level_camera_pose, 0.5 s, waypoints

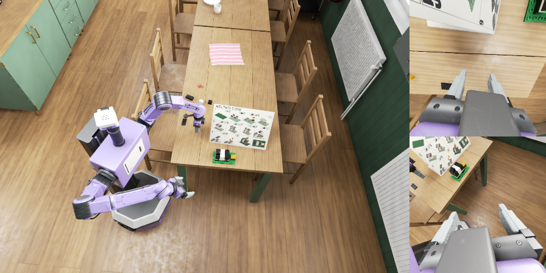R -48 1339 552, 51 76 40, 61 0 -79, 94. L 14 1572 1100, 0 100 0, -22 0 -98, 51. Base. Camera 2431, 3 84 55, 100 -4 0
R488835388551576540561500421094 L504893525500600500478500402051 B500500500

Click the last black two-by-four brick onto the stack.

L489899577500600500465500406051
